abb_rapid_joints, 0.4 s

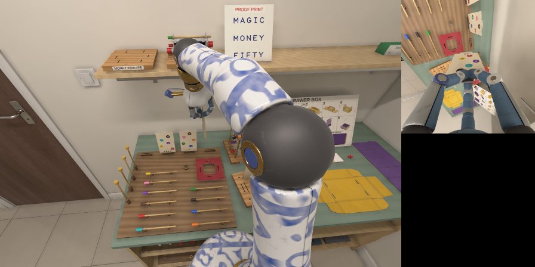R joints -28 13 -7 83 -13 70 60, 539 132 1182, 31 -14 -94, 76 -56 33, 0, tips 0 -6 146, 6 3 146, -10 6 145. Torso joints 534. Base. Head -2 43. Camera 23 149 1564, 73 -2 -68, -3 -100 0
MoveAbsJ [-28.1,12.6,-6.9,83.4,-13.2,70.4,59.9], vmax, fine, tool0;
g_MoveTo 0.1;
Set_thumb [0.0,-5.9,145.6];
Set_index [6.3,3.2,145.9];
Set_middle [-9.7,5.5,145.0];
Set_torso [534.5];
Set_base [0.0,0.0,0.0];
Set_head [-1.6,43.1];

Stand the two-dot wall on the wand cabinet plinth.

MoveAbsJ [-23.1,9.9,-13.0,86.0,-9.1,72.8,77.5], vmax, fine, tool0;
g_MoveTo 0.0;
Set_thumb [0.0,3.2,140.6];
Set_index [-6.7,-4.0,137.5];
Set_middle [1.6,-1.2,138.1];
Set_base [-0.1,-0.1,0.0];
